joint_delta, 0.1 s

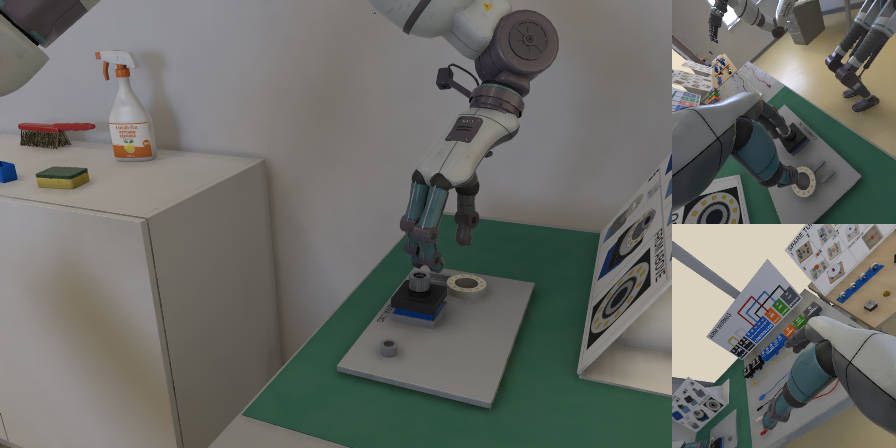R joints 82 29 -16 121 70 -86 94, 701 -41 281, -9 93 -36, 93 -5 -36, 119, tips 21 -14 152, 30 130 154, 6 130 155. L joints 22 131 -40 90 2 70 48, 477 682 92, 0 0 -100, -17 99 0, 66, tips 21 -15 153, 33 -101 154, 9 -101 154. Torso joints 292. Camera 942 123 406, -72 59 -37, 64 76 -4

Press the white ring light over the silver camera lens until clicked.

L530502452509562437566501t500500500i500500500m500500500
